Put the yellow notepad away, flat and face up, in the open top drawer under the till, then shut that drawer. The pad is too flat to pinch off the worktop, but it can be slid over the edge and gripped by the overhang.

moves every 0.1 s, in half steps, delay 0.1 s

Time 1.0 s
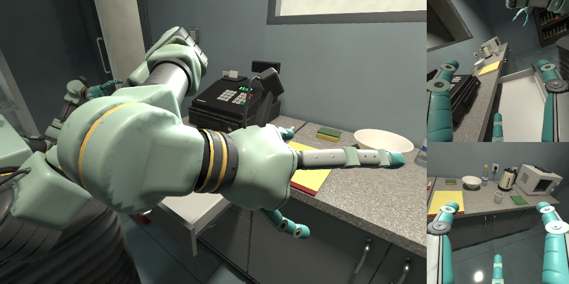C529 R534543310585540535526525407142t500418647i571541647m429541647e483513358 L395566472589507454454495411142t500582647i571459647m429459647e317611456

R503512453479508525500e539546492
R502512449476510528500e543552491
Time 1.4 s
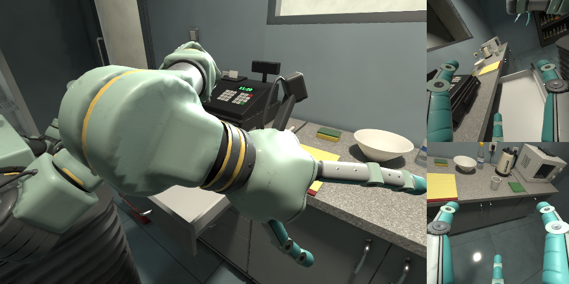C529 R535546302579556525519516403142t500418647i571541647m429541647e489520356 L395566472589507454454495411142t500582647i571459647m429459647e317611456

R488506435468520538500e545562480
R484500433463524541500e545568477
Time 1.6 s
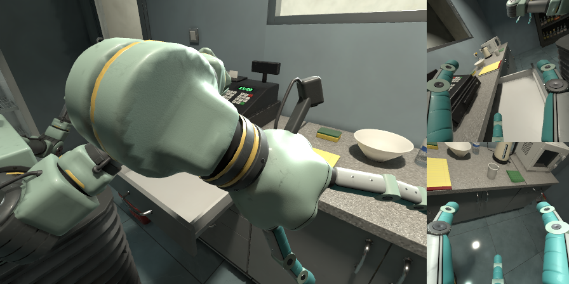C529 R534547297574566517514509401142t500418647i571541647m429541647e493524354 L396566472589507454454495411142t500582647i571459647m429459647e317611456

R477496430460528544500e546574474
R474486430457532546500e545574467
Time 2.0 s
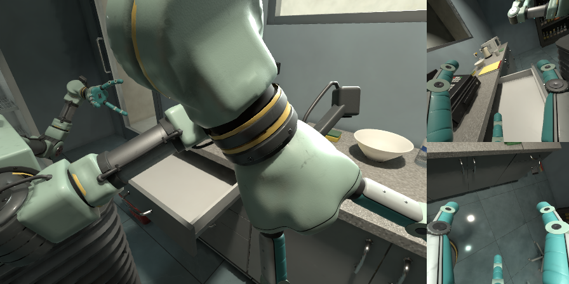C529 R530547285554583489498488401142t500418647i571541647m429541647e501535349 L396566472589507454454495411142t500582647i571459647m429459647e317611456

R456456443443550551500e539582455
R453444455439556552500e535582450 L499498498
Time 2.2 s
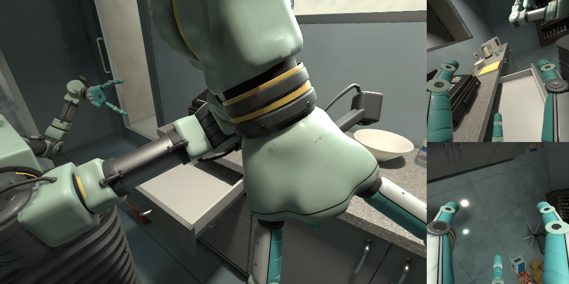C529 R527545278539587470489472405142t500418647i571541647m429541647e505542346 L396566472589507454454495411142t500582647i571459647m429459647e317611456

R452432471433562551500e534584438
R456424490426564548500e528586440
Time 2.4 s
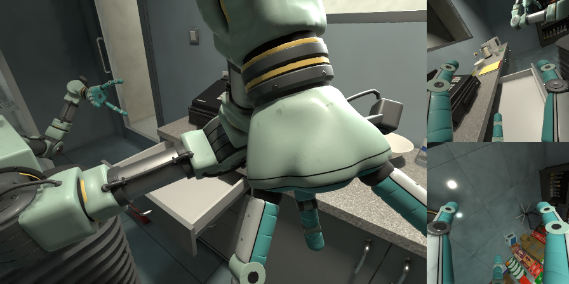C529 R522541274518584449480452414142t500418647i571541647m429541647e508549341 L396566472589507454454495411142t500582647i571459647m429459647e317611456

R457416509421562547500e524584434
R460412526422552549500e518576430
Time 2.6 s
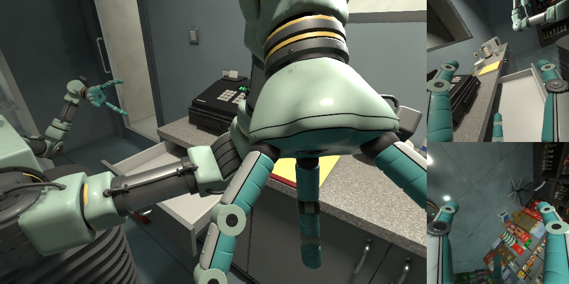C529 R517534272494572431474432432142t500418647i571541647m429541647e511556336 L396566472589507454454495411142t500582647i571459647m429459647e317611456

R459412542428542557500e515564425
R459414562436538566500e511554426
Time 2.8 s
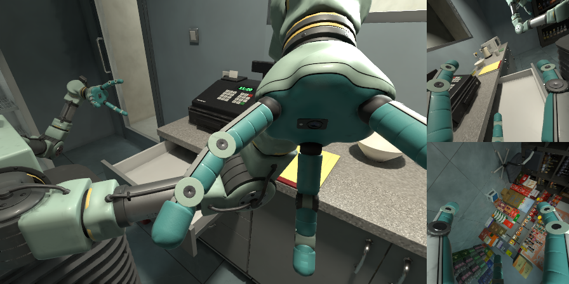C529 R513526273472551418475414455142t500418647i571541647m429541647e513563330 L396566472589507454454495411142t500582647i571459647m429459647e317611456

R455414594443548575500e506546429
R452420631451564580500e503536436
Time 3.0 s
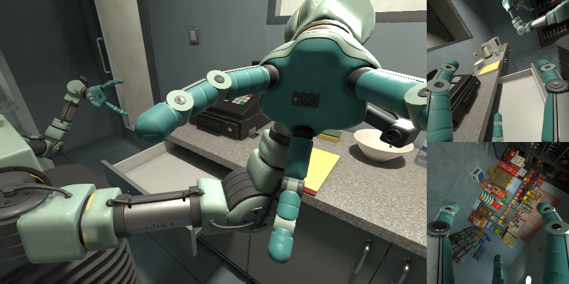C529 R509517278455526414488404476142t500418647i571541647m429541647e514568323 L396566472589507454454495411142t500582647i571459647m429459647e317611456

R464434637460566574500e501526433
R488454590466540559500e499516417
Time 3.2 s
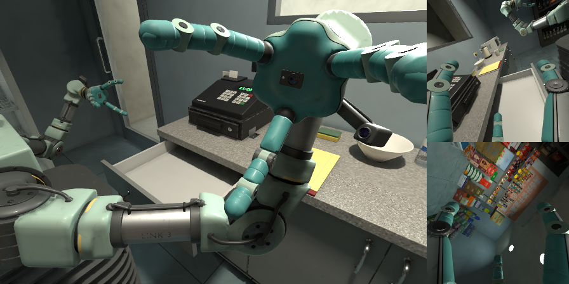C529 R505509288438500421509401493142t500418647i571541647m429541647e514571316 L396566472589507454454495411142t500582647i571459647m429459647e317611456

R517472520472504547500e496510402
R537478473477480544500e491502395
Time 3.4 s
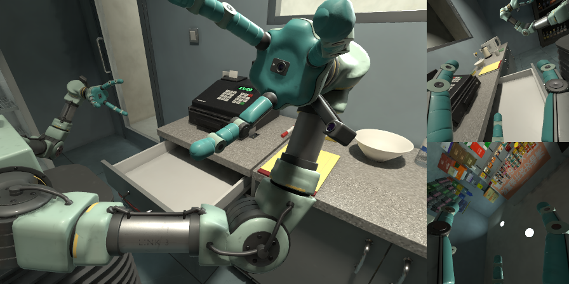C529 R503504300428478434528404501142t500418647i571541647m429541647e515573310 L396566472589507454454495411142t500582647i571459647m429459647e317611456

R549480465478474548500e485502397
R558478485472484557500
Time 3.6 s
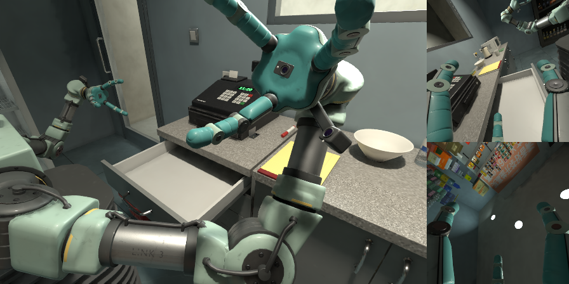C529 R506502299435464433540409509142t500418647i571541647m429541647e514573300 L396566472589507454454495411142t500582647i571459647m429459647e317611456

R567476514463506571500
R576476544451530580500
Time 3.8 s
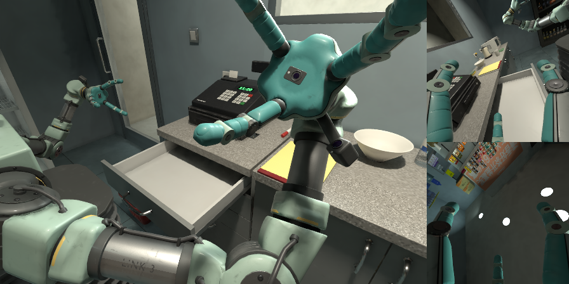C529 R511500296446450432553418519142t500418647i571541647m429541647e512573291 L396566472589507454454495411142t500582647i571459647m429459647e317611456

R587484566442546584500e466496406
R603498578434554582500
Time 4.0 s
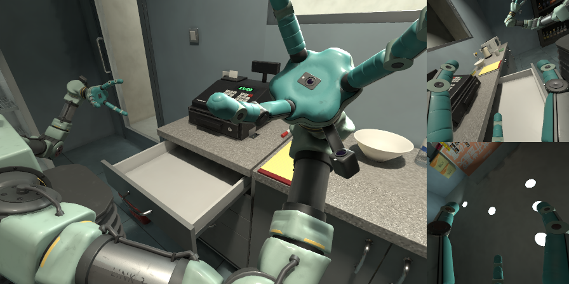C529 R518497300457429444572436525142t500418647i571541647m429541647e510573281 L396566472589507454454495411142t500582647i571459647m429459647e317611456

R614518583427556580500
R608532578423554568500
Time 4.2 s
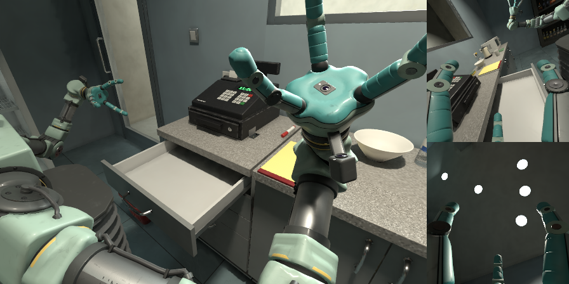C529 R527496307470411465589461522142t500418647i571541647m429541647e507572273 L396566472589507454454495411142t500582647i571459647m429459647e317611456

R582532572421550547500
R550522570419544524500
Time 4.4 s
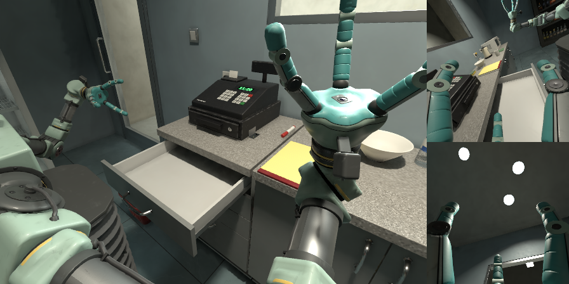C529 R538499316487401491598486512142t500418647i571541647m429541647e503569266 L396566472589507454454495411142t500582647i571459647m429459647e317611456

R533516573417538511500
R531520577416534507500e467448457 Le501498502
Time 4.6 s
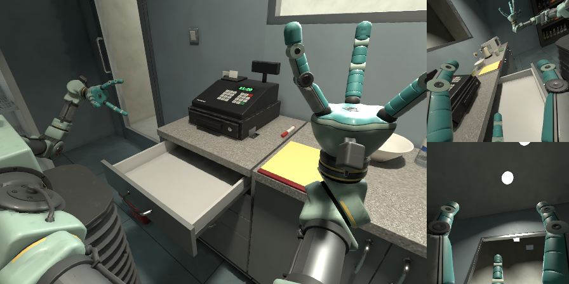C529 R544501322498401516600498500142t500418647i571541647m429541647e499566260 L396566472589507454454495411142t500582647i571459647m429459647e317611456

R535528579417532508500e472440468
R543538583414532510500e471422474
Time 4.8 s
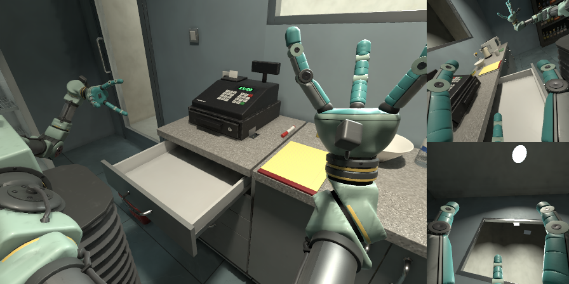C529 R547503329502408539599498490142t500418647i571541647m429541647e497562255 L396566472589507454454495411142t500582647i571459647m429459647e317611456

R550546587409536511500e478414486
R551550574418534510500e483420497
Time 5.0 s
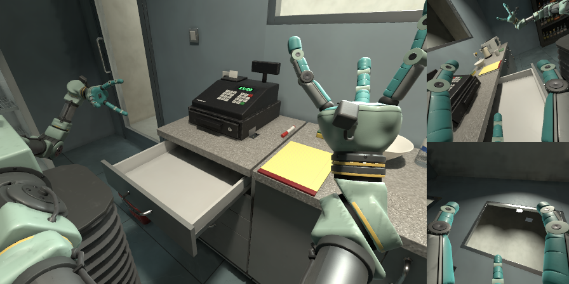C529 R551507337510421560598498481142t500418647i571541647m429541647e494556253 L396566472589507454454495411142t500582647i571459647m429459647e317611456

R552554566424534511500
R553556560427534511500
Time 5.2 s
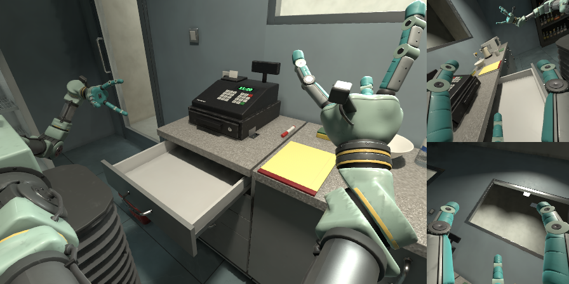C529 R556512345519439577596494472142t500418647i571541647m429541647e492549252 L396566472589507454454495411142t500582647i571459647m429459647e317611456

R553558553430534509500e494420526
R551556550431534508500e499424536
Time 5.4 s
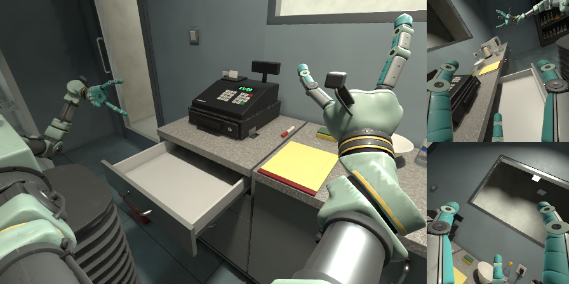C529 R562518350529458586593490464142t500418647i571541647m429541647e491542253 L396566472589507454454495411142t500582647i571459647m429459647e317611456

R550556545435534505500e503430545
R547552545439534505500e506430553
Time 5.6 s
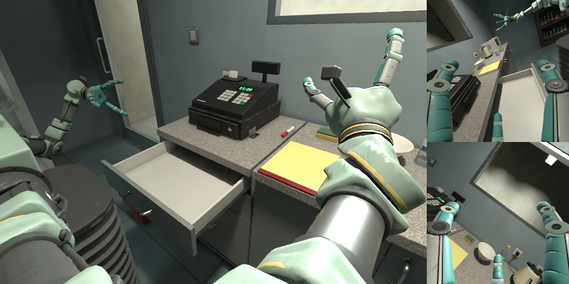C529 R567525355539477589589484457142t500418647i571541647m429541647e491535256 L396566472589507454454495411142t500582647i571459647m429459647e317611456

R543550543444532501500
R538546542447532499500
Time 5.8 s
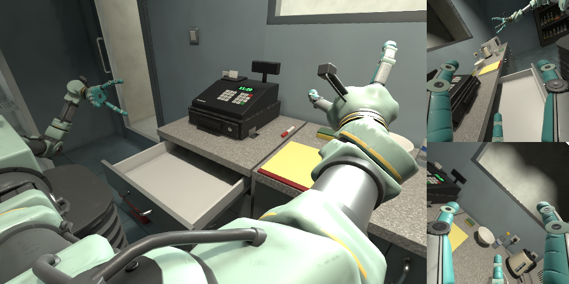C529 R572530359548494588585476452142t500418647i571541647m429541647e491529260 L396566472589507454454495411142t500582647i571459647m429459647e317611456

R535546541450530496500
R530542542452528495500
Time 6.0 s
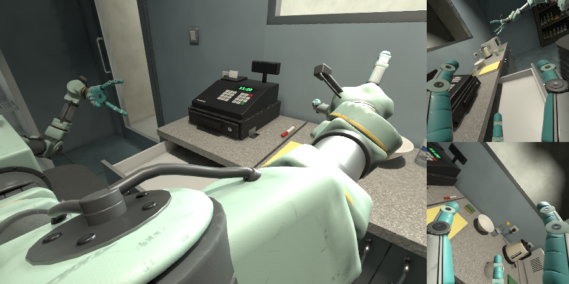C529 R576535363556508582580468449142t500418647i571541647m429541647e492524265 L396566472589507454454495411142t500582647i571459647m429459647e317611456

R526540543456526494500e517460579
R519536543460524492500e517464582
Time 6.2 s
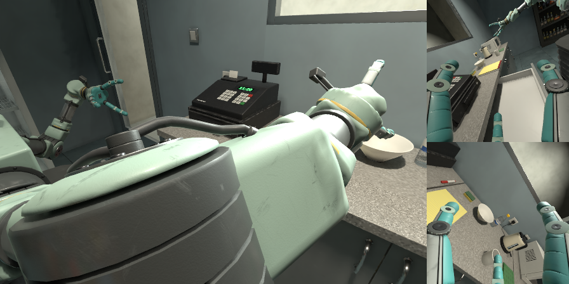C529 R579540367563519575575459447142t500418647i571541647m429541647e494520271 L396566472589507454454495411142t500582647i571459647m429459647e317611456

R514534544463522490500
R511532546467520489500
